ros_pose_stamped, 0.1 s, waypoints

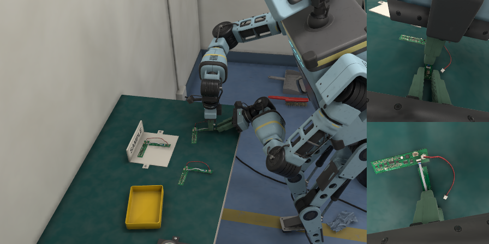R 454 -95 20, 3 -2 -100, -16 -99 1, 0. L 414 -88 15, 85 -16 -50, -19 -98 -1, 15. Base. Camera 605 1305 1289, -2 -75 -66, -99 10 -8
right_pose: {position: {x: 0.4544, y: -0.0946, z: 0.0200}, orientation: {x: 0.997, y: -0.081, z: 0.017, w: 0.007}}
right_gripper: {position: 0.0000}
left_pose: {position: {x: 0.4137, y: -0.0884, z: 0.0155}, orientation: {x: 0.861, y: -0.083, z: 0.501, w: 0.043}}
left_gripper: {position: 0.0148}
base: {forward: 0.0000, left: 0.0000, turn_left: 0.000}

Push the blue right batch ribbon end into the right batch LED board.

right_pose: {position: {x: 0.4544, y: -0.0946, z: 0.0200}, orientation: {x: 0.997, y: -0.081, z: 0.010, w: 0.007}}
left_pose: {position: {x: 0.4168, y: -0.0891, z: 0.0155}, orientation: {x: 0.860, y: -0.086, z: 0.501, w: 0.042}}
left_gripper: {position: 0.0000}
base: {forward: 0.0004, left: 0.0000, turn_left: 0.000}
